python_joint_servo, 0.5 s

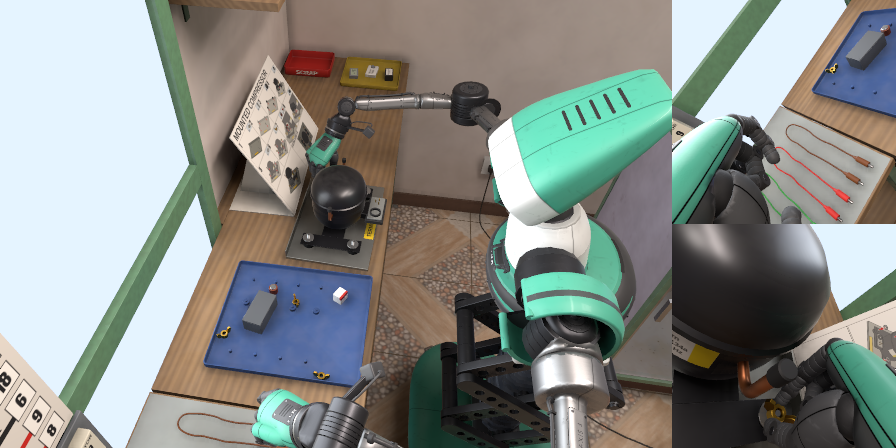R joints 84 72 -77 81 114 -62 -53, 555 -375 859, -1 0 -100, 59 81 -1, 5, tips 16 32 124, 16 60 125, 7 44 68, -10 41 60, -21 41 54. L joints 108 90 -76 100 105 -74 -17, 488 417 1038, 2 0 -100, -87 49 -2, 27, tips 16 -18 106, 17 -76 107, 6 -43 74, -10 -40 66, -21 -39 59. Torso joints 191. Base. Camera 374 719 1848, 9 -68 -73, -99 -14 0
right.servo_j([1.475, 1.256, -1.347, 1.419, 1.995, -1.084, -0.922])
right.gripper.move(0.005)
right.move_thumb(0.016, 0.032, 0.124)
right.move_index(0.016, 0.060, 0.125)
right.move_middle(0.007, 0.044, 0.068)
right.move_ring(-0.010, 0.041, 0.060)
right.move_little(-0.021, 0.041, 0.054)
left.servo_j([1.885, 1.564, -1.331, 1.750, 1.832, -1.293, -0.305])
left.gripper.move(0.027)
left.move_thumb(0.016, -0.018, 0.106)
left.move_index(0.017, -0.076, 0.107)
left.move_middle(0.006, -0.043, 0.074)
left.move_ring(-0.010, -0.040, 0.066)
left.move_little(-0.021, -0.039, 0.059)
torso.move(0.191)
base.move(0.000, 0.000, 0.000)

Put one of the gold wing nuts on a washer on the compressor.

right.servo_j([1.476, 1.264, -1.343, 1.432, 1.991, -1.075, -0.911])
right.gripper.move(0.010)
right.move_thumb(0.016, 0.028, 0.124)
right.move_index(0.015, 0.063, 0.125)
left.move_thumb(0.016, -0.017, 0.107)
left.move_index(0.017, -0.075, 0.107)
left.move_middle(0.006, -0.043, 0.073)
left.move_ring(-0.010, -0.040, 0.065)
left.move_little(-0.020, -0.039, 0.059)
